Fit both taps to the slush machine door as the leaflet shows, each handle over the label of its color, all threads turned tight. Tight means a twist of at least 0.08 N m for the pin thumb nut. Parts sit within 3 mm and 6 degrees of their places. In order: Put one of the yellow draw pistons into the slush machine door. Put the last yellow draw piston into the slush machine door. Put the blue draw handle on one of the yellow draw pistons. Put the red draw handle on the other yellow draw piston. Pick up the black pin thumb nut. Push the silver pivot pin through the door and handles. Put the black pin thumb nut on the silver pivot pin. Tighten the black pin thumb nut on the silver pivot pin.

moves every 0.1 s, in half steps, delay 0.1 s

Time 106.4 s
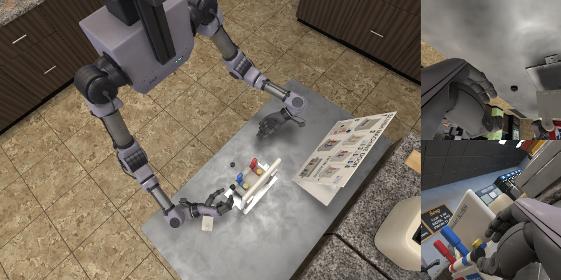C565 R498761304570500571569472433034t515522624i523571625m505571625r489540566l473538559e406722334 L544762372430500429535414465030t515476625i522431625m505431625r489460566l473463560e519719442

hold
hold
R496484504 L500502500492502496500
R490466508 L498504502484508492500
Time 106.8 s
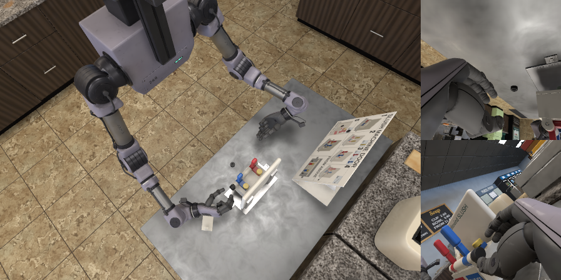C565 R499761304570500571569472433034t515522624i523571625m505571625r489540566l473538559e406722334 L544762372430500429535414465030t515476625i522431625m505431625r489460566l473463560e519719442

R486454512 L494506504476514486500
R486450514 L494506502468516480500
R486442516 L494506504460522474500
R484444516 L494506504456526470500
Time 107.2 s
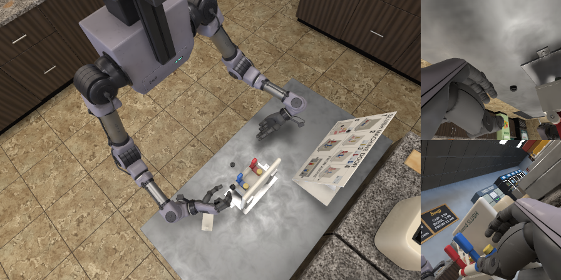C565 R496752307570500571569472433034t515522624i523571625m505571625r489540566l473538559e396724340 L543763373423496436523405478030t515476625i522431625m505431625r489460566l473463560e518720443

R488454512 L494506502452528466500
R492466510 L492506502452528466500
R496482506 L494506502454528466500
R498494502 L494504500454530464500
